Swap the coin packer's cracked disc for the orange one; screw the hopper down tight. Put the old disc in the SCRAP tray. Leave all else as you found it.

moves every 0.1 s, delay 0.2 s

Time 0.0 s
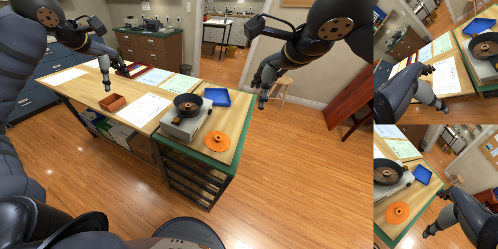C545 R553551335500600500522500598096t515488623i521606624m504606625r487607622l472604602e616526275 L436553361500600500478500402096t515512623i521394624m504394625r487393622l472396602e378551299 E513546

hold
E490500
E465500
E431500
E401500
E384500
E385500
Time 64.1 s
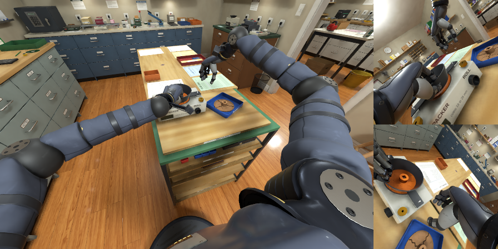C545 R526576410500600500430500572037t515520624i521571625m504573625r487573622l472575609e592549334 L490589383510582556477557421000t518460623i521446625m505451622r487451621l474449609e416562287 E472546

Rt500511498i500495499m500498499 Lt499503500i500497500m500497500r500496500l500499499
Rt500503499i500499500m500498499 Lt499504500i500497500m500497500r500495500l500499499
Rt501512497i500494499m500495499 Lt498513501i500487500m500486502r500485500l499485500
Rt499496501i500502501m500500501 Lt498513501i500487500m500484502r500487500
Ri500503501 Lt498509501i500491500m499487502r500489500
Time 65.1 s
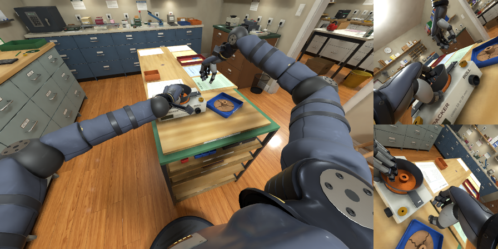C545 R526576410500600500430500572031t515524625i521570626m504570625r487571622l473573609e592549334 L490589383510582556477557421030t515476624i521430625m504431625r487430621l473428609e416562287 E472546

L496480487499499500500
R500499499 L490478485494498500500e489476497
L484481488489497501500e489469497
Re500498500 L481489494486496501500e495470498
L480496498484495501500
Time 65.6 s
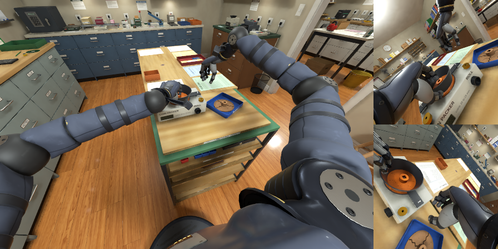C545 R526577409500600500430500572031t515524625i521570626m504570625r487571622l473573609e592549334 L486582378509587549479550416031t515476624i521430625m504430625r487430621l473428609e411554285 E472546

L480498500483494502500
R499501498 L480498500483494502500
R495504488500501500500 L480498500484495502500
R489508477500502500500 L479499500484495502500
R484513467500503499500 L480504500484494502500
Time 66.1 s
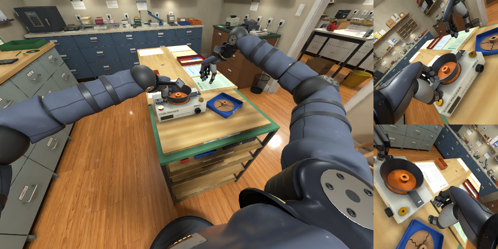C545 R524578406500600500431500573031t515524625i521570626m504570625r487571622l473573609e593549333 L473580376502598518489519402031t515476624i521430625m504430625r487430621l473428609e412543285 E472546

R482517463500504500500 L482508500485495501500
R487519473 L488514500490497501500
R494517487499501500500 L495517500
R498512496 L499513500
R499506499 L499506500500500500500
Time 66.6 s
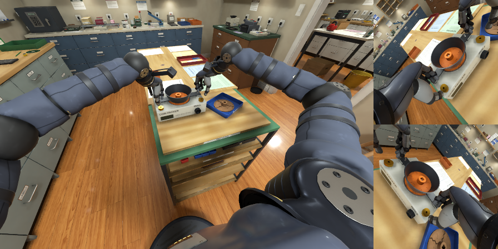C545 R518586393500600500434500576031t515524625i521570626m504570625r487571622l473573609e598552329 L467586375500600500494500400031t515476624i521430625m504430625r487430621l473428609e416544287 E472546

L500502500
hold
R500500500
hold
R500501500 L500501499
R500507499 L500507499
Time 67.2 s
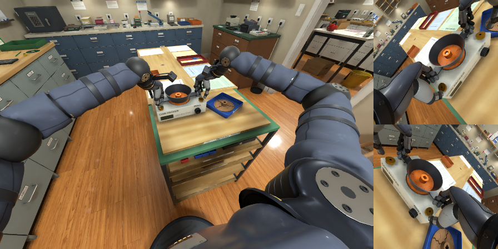C545 R518588393500600500434500576031t515524625i521570626m504570625r487571622l473573609e598552329 L467588375500600500494500400031t515476624i521430625m504430625r487430621l473428609e416545287 E472546

R500514499 L500513499e499503500
R500516499 L500515499
R501514499 L500514500
R501508499 L501509499
hold
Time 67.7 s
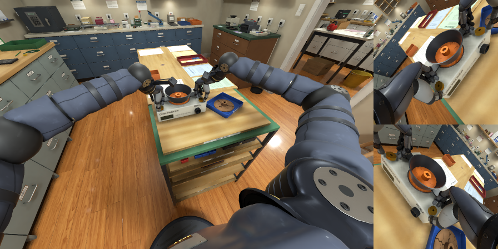C545 R518594392500600500434500575031t515524625i521570626m504570625r487571622l473573609e599554328 L467594375500600500494500400031t515476624i521430625m504430625r487430621l473428609e415547287 E472546

hold
L499500500
Rt500505500i500495500m500496500r500495500l500496500 Lt500495500i500504500m500504500r500504500l500504500
Rt500506500i500494500m500495500r500494500l500495500 Lt500494500i500505500m500505500l500505500
Rt500506500i500494500m500495500r500494500l500495500 Li500506500m500505500r500504500l500505500
Rt500501500i500499500m500495500r500494500l500495500 Lt500500499i500503500m500505500r500504500l500505500
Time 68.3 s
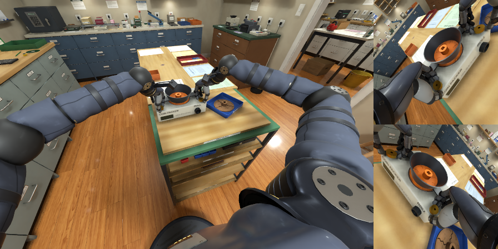C545 R518595392500600500434500575024t515527625i521566626m504567625r487567622l473569609e599554328 L467594375500600500494500400024t515473625i521433626m504434625r487433621l473431609e415547287 E472546

Rm500494500r500494500l500495500 Li500501500m500505500r500504500l500505500
Rt501506498i500495498m500499499r500495500l500494500 Lm500503500r500504500l500505500
Rt501515496i499491498m500498498 Lt501491498i500506498m500501499r500506500l499504500
Rt501519495i499490498m500497498l500497500 Lt501482496i500510497m500502498
R500498500t501517495 L500498500t502480495i499511497m500504498
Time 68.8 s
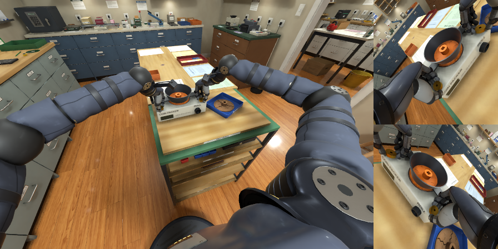C545 R518594392500600500434500575021t515528625i521564625m504564626r487559622l473562609e599554328 L467594375500600500494500400022t515474624i521434626m504438626r487438621l473438609e415547287 E472546

R500488500i500489497 L500491500
R499478503500499500500m501495498 L500482502t501487496i499509497
R496478512501493500500i499488496m501494498 L496479510500498500500i500510497
R493484523500488500500 L491480521500497500500
R492493529500485500500t502517495i499488496 L487488530500496500500
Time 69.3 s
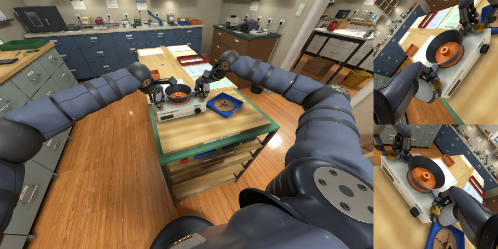C545 R518588394500600500433500574019t515530624i522565626m504565626r487558622l473560609e597553330 L467589376500600500495500400019t515470624i521435626m503437625r487442621l472439609e417545288 E472546

R492499529500485500500t503520494i499487496 L487497532500496500500t501486496
R494504521500489500500t503521493m500493497 L491504522500497500500t501484496i499511497m501505498
R497506512501493500500 L494507511501498500500t501482494i499512496m501506497
R499504505 L497504504t502481494i499513496
Ri499486495 L499501501
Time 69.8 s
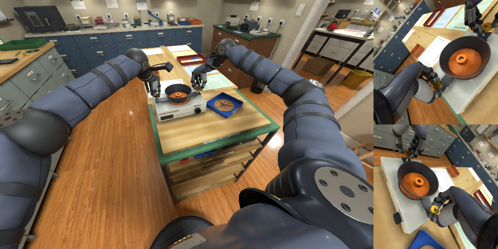C545 R514587407500600500417500555019t515530624i521564626m504564625r487558622l473560609e586553337 L461587389500600499501499400019t515470624i522435625m504437625r487442621l472439609e429546291 E472546

L500500500
R500500500500500500500
hold
hold
R500500499 L500500499
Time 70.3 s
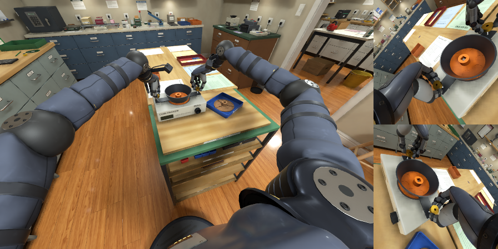C545 R514588408500600500416500555019t515530624i521564626m504564625r487558622l473560609e586554337 L461587390500600500501500400019t515470624i522435625m504437625r487442621l472439609e429546291 E472546

R500501499 L501501499
R500501500 L500502500
R499502501 L500502501
R498501500 L499502500
R498500498e501497500 L498501498
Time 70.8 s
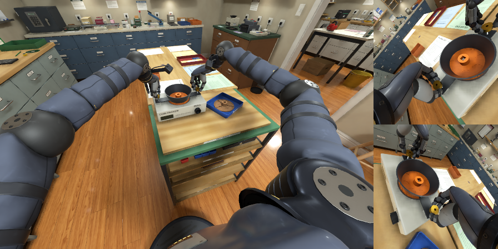C545 R514588408500600500416500555019t515530624i521564626m504564625r487558622l473560609e586554337 L461588390500600500501500400019t515470624i522435625m504437625r487442621l472439609e429547292 E472546

R499500497e502496499 L499500497
R501500497 L500500497
R503500498 L502500498
R504500500 L504500500
R502501502 L504500502
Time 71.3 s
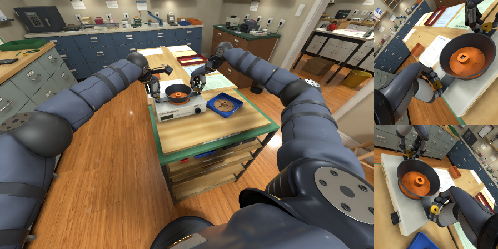C545 R514589407500600500416500555019t515530624i521564626m504564625r487558622l473560609e587553337 L461589389500600500501500400019t515470624i522435625m504437625r487442621l472439609e428547291 E472546

R501501503 L501501503
R498501503 L498501503
R496501502 L496501502
R496501500 L496501500
R498501498 L497501498
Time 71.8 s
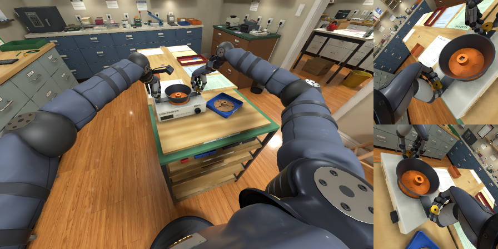C545 R514589408500600500416500555019t515530624i521564626m504564625r487558622l473560609e586553337 L461589390500600500501500400019t515470624i522435625m504437625r487442621l472439609e430547292 E472546

R500502498 L499502498
R501502499 L501502499
R501502499500501500500t501520493m501494498 L501502499500501500500
R500502500500502500500 L500502500500503500500
R500502500500507500500 L500502500500507500500
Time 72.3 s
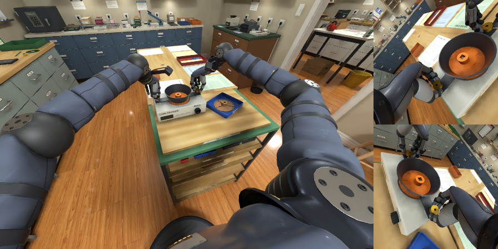C545 R514590407500600500416500555019t515530624i521564626m504564625r487558622l473560609e586554337 L461590390500600500501500400019t515470624i522435625m504437625r487442621l472439609e428548291 E472546

R500502500500512500500 L500502500500511500500
R500500500500515500500 L499500499500514500500
R500500500500515500500 L499500499500516500500
R500500500500515500500 L500500500500515500500
R500500500500513500500t504521493 L500500499500513500500
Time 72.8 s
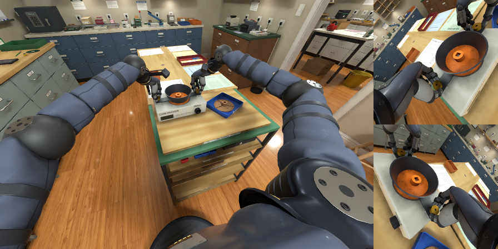C545 R514591408500600500428500570019t513530624i521564625m504564625r487558622l473560609e588553336 L461591390500600500482500402019t516470624i522435626m504437625r487442621l472439609e428550291 E472546

R500500500500508500500 L500500499500508500500
hold
hold
Rt503516495i499490497m500495498 Lt500486496i499510497m500505499
Rt501505499i500497499m500498499 Lt500495499i500503499m500502500
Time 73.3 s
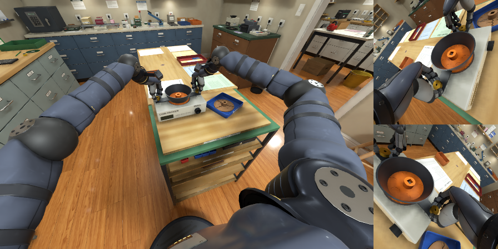C545 R514591408500600500440500580019t513530624i521564625m504564625r487558622l473560609e588553336 L461591390500600500467500405019t516470624i522435626m504437625r487442621l472439609e428551291 E472546

Rt500499500i500501500m500501500r500501500l500501500 Lt500501500i500499500m500499500r500499500l500499500
Rt500498500i500502500m500502500r500503500l500503500 Lt500502500i500498500m500498500r500497500l500497500
Rt500497500i500503500m500503500r500504500l500504500 Lt500503500i500497500m500497500r500496500l500496500
Rt500496500i500504500m500504500r500505500l500505500 Lt500503500i500497500m500497500r500496500l500496500
Rr500503500l500503500 Li500498500
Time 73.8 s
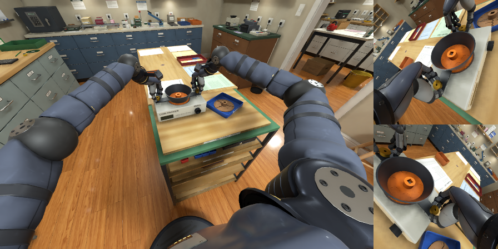C545 R514591408500600500440500580026t513527624i521568626m504567625r487562622l473563609e588553336 L461591390500600500467500405025t516473624i522431626m504434625r487439621l472436609e428551292 E472546

Rt501498500i500501500m500501500r500508500l500508500 L500500500t500502500m500498500r500492500l500493500
R500498500r500506500 L500499500i499501500
R503489500500498500500t501500500 L500491499t499501500e500491501
R506481501500495500500t501500500 L502483496m500499500
R514485503500489500500 L511485486
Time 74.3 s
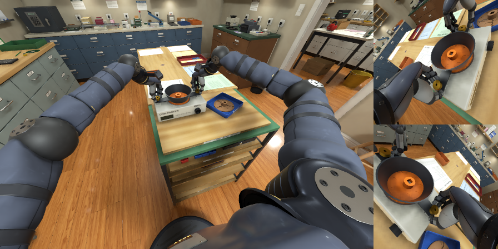C545 R515588408500600500438500578030t514524624i521569626m504569625r487570622l473572609e588553336 L461589389500600500468500405029t515475624i521431626m504431625r487430621l472429609e428550291 E472546

R520495504500483500500 L519494475
R522500505500481500500 L520504473
R520503505500482500500 L517511478
R514512504500488500500 L509515487
R506519500500495500500 L501515496e497503500
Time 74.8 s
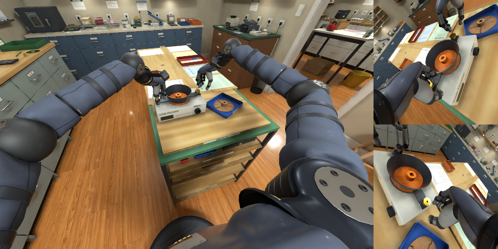C545 R524586410500600500419500559030t515524624i521569626m504569625r487570622l473572609e590553335 L469588379500600501468501405029t515475624i521431626m504431625r487430621l472429609e418549288 E472546

R497515491 L491509502e496502498
R491505483e509499495 L483502504
R488501480 L476500506499500500500i500499500
R483501478500499500500 L469500509
R480503479i501504501 L463501511r497495502
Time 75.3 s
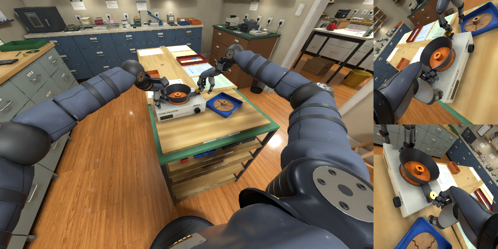C545 R523591405499600500417499555028t515524624i520566625m504569625r487570622l473572609e592554333 L466591379500600500466500406029t515475624i521431626m504431625r490434620l473429609e415550288 E472546

R477504479 L466504512r498491503
R480507480m501507502 L465505514m499492503r499495502
R486507482m501506502 L475505509m499493502r500499500
R505505488m500501500r500507502 L489503494i500495501m500499500r500501499
R523501497r500505501 L504500479i500499500
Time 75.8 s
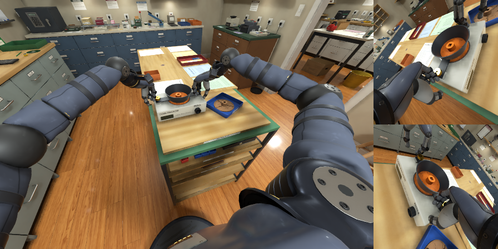C545 R516591394500600501416499555031t515524624i521569626m504570625r487567621l473572609e597554330 L452591383500600500467500406030t515475624i521432625m504430626r487429622l472429609e414551287 E472546

R533499516r500501500 L525500475e487496493
R530497535 L542501482m500501500e504494502
R513499543r500499500 L544503500e523496512
R497501537 L533502514
R488500513 L509501513
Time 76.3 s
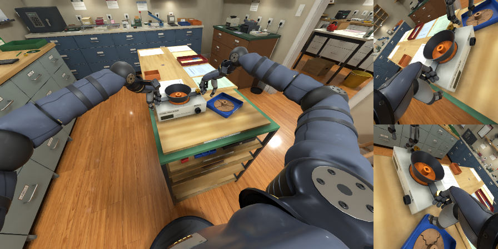C545 R527591405500600500416500555031t515524624i521570626m504570625r487571622l473572609e595554331 L465592375500600500467500406030t515475624i521431625m504431625r487430621l472429609e412550286 E472546

R486499490 L487501507r500498501
R487499480 L476500506r500498501l500496500
R483501478 L470500510l499495500
R480503479i501504500 L464501512r498494502l499498500
R479506479 L465504512r498489503
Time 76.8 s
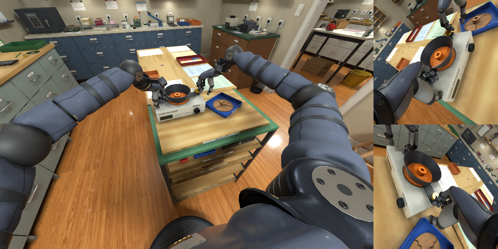C545 R521591402499600501417499556028t515524624i521569626m503566624r487570622l473572609e593554333 L462590380500600500466500406028t515475624i521431625m505434624r489437620l473427609e414551288 E472546

R481507480 L464505513m499492502r498491502l500501500
R486507482m501506502 L473506509m499492502r499499500
R504506487i500499500m500501501 L487504495i500494501m500498500r500502499
R523502496r500504501 L503500479i500499500m500501500
R532499516m500499500r500501500l499499500e509499493 L525499474e486495493
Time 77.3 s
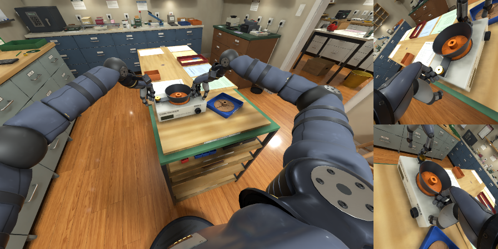C545 R517592392500600501416499555031t515524624i521570625m504571626r487570622l473573609e598554329 L451592381500600500467500406030t515475624i521431625m504429625r487428622l473428609e412552285 E472546

R530497535e493497506 L542501482r500501500e505493503
R513499543e480498516 L544503500
R497501537r500499500 L532503514
R488501513 L508501513
R487499490 L487500507r500497501
